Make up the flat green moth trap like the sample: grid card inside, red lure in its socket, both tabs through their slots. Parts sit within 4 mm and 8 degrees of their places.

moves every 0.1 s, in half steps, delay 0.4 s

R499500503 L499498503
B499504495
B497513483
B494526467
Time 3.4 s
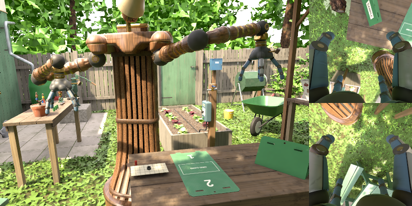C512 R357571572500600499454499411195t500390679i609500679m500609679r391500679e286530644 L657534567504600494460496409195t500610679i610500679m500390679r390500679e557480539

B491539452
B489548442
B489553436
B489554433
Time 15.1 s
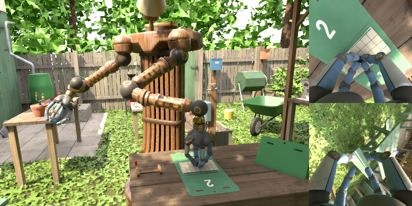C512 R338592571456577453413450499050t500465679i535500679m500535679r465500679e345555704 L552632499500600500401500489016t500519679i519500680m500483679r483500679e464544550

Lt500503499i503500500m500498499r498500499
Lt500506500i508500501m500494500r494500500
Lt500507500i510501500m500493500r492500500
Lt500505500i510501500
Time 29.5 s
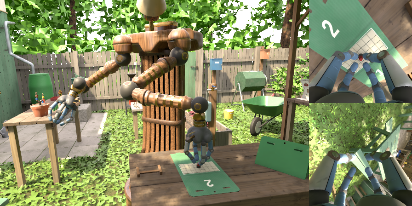C512 R346592570458578453413452498050t500465679i535500679m500535679r465500679e346556702 L553626498500600501401500486029t500524678i524500679m500476679r476500679e464545551

R593506487500500493500e516528438 L516506403518500503500t500501500i501500500m500499500r499500500
R584506491501498494500e517528443 L514506416515500502500t500503500i503500500m500497500r497500500
R575504492501498494500e517526447 L512506427514500503500i503500500m500497500
R569504490501498494500e518524449 L509504431512500504500
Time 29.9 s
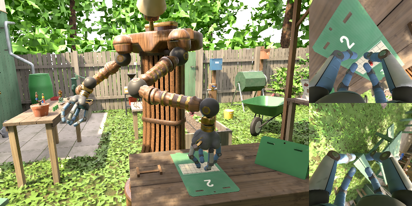C512 R369593566463580452410457497050t500465679i535500679m500535679r465500679e347563690 L556623477498598518401500486035t500527678i527500679m500473679r473500679e477539534

R575506489501498494500e522524444 L508504436511498503500t500502500i502500500m500498500r498500500
R591508488500498493500e530530435 L507504446508498502500
R602510487500498493500e540534428 L504502465504500502500
R605510485500498493500e546534425 L500500488
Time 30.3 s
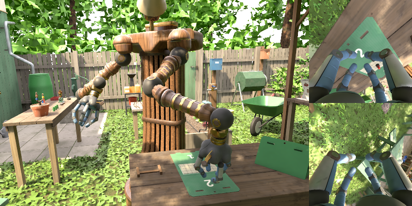C512 R387595564467582452408461496050t500465679i535500679m500535679r465500679e351569678 L559625459496595531401501486041t500530678i530500679m500470679r470500679e498536521

R604510486499498491500e549532427
R603512488499498491500e554532432 L498498504
R602514487500498493500e559530436
R604514486500498493500e561528439
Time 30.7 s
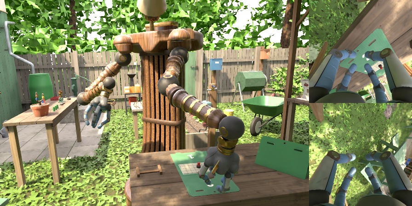C512 R408597560472583452406465495050t500465679i535500679m500535679r465500679e358575665 L560625449495592538401501486044t500532678i531500679m500469679r469500679e517534513

R605514487499498491500e563526442
R603514488499498491500e564524447
R602514487499498491500e565520449
R602516487499496491500e565518453
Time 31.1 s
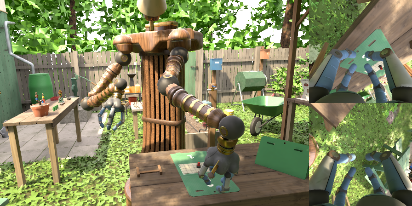C512 R431600557477585453405471493050t500465679i535500679m500535679r465500679e370582649 L560625449495593537401500486044t500532678i531500679m500469679r469500679e517533513

R602518487499496494500e565514457
R602518487498498492500e566510459
R602516487499498491500e563508461
R602518487499496491500e561506462
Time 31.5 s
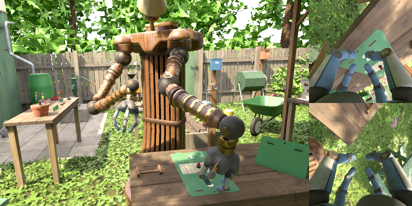C512 R455604553483587453403477492050t500465679i535500679m500535679r465500679e385588636 L560626449495593537401500486044t500532678i531500679m500469679r469500679e517533513

R602518487498496492500e561502465
R602520487498498492500e561500465
R602520487498498489500e559498466
R601520485498496489500e557494467
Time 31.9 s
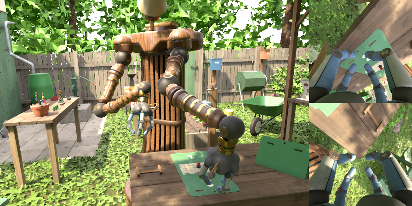C512 R478608550488588454402482491050t500465679i535500679m500535679r465500679e400590627 L560626449495593537401500486044t500532678i531500679m500469679r469500679e517533513

R601520485498496489500e558490469
R601522485498496489500e558488469
R598522484499496491500e558486469
R598522484499496491500e559484471
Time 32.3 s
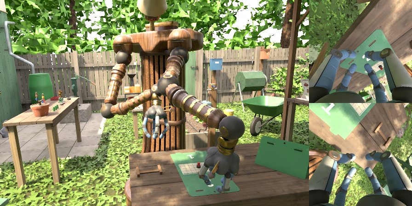C512 R501613547494588454401488490050t500465679i535500679m500535679r465500679e415590618 L560626449495593537401500486044t500532678i531500679m500469679r469500679e517534513

R599524486498498489500e559484473
R598524484496498490500e558482476
R583518486498496492500e551484480
R559512489498496492500e534488486
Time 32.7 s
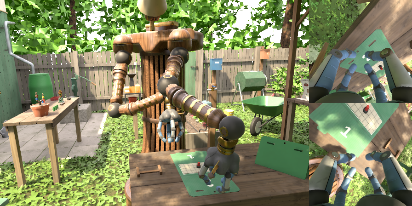C512 R524618543499589454401493488050t500465679i535500679m500535679r465500679e429588611 L560626449495593537401500486044t500532678i531500679m500469679r469500679e516533513

R534506493
hold
R500498500
R498498501
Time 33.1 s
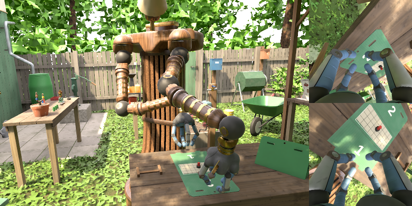C512 R544624541504589454401498486050t500465679i535500679m500535679r465500679e443584605 L560626449495593537401500486044t500532678i531500679m500469679r469500679e516533513

hold
hold
hold
R497498502 L497496507
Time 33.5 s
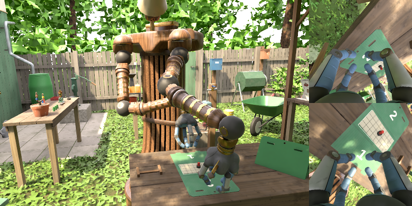C512 R547624540506588453401499486050t500465679i535500679m500535679r465500679e446583605 L560625449495593537401500486044t500532678i531500679m500469679r469500679e516533513

hold
hold
hold
R501514502 L500512504
R501528502 L500526507
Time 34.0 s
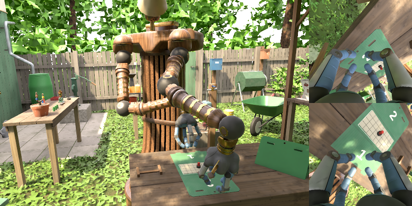C512 R547624540506588453401500486050t500465679i535500679m500535679r465500679e445583605 L560625449495593537401500486044t500532678i531500679m500469679r469500679e516534513

R499528503 L500530507
R498522501 L499522503
R497514499 L499512506
R499508498 L500506507
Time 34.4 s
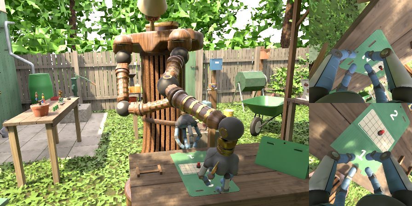C512 R547627540506588453401500486050t500465679i535500679m500535679r465500679e445583605 L560628450495593537401500486044t500532678i531500679m500469679r469500679e516534513

R500502496 L499502510
R501502494 L498500513
R501500494 L497498511i501500501
R500498496e499492491 L498498508
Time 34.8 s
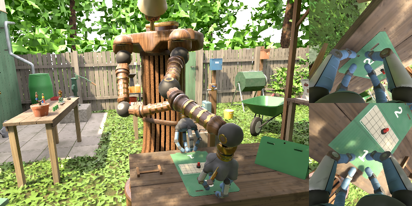C512 R547631539506588453401500486050t500465679i535500679m500535679r465500679e445585607 L560632450495593537401500486044t500532678i531500679m500469679r469500679e518537514

R501496497497500499500e496494493 L498494508503500501500i501500501
R500490500492500498500r499500501e496500500 L500488507
R498482501487500498500e491504505 L500478504504500500500
R498474504485500498500e491504505 L499468506504500500500i498500499
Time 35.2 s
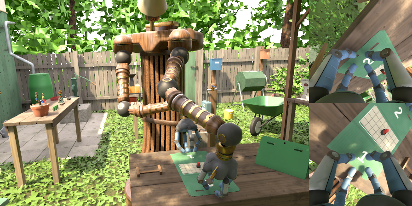C512 R547631538506588454401500486050t500465679i535500679m500535679r466500678e446585607 L559632451495593536401500486044t500532678i532500679m500469679r469500679e516538515

R499468503486500497500e492502502 L498460508i497500499
R500466500489500497500r504499499e497498495 L497456511503500501500i496500498
R501466497r506499498e503492489 L498456513i494500497
R500468493r508499498e505486485 L498460515i492500497
